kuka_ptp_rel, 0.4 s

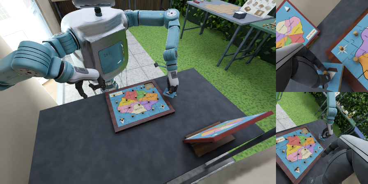R joints 110 72 -74 98 123 -87 -41, 444 -321 309, 0 1 -100, 27 96 1, 40, tips 16 9 124, 15 84 126, 6 44 74. L joints 107 29 -116 93 67 -38 48, 585 85 79, 0 0 -100, -85 53 0, 0, tips 15 -36 124, 16 -59 125, 7 -44 69. Torso joints 257. Base. Camera 796 -450 677, -45 49 -75, 74 67 -1

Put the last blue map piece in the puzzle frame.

R: GRIP(40.4)
L: PTP_REL {A1 -4.15, A2 4.56, A3 6.14, A4 -1.55, A5 32.71, A6 0.37, A7 -58.12}
L: GRIP(0.0)
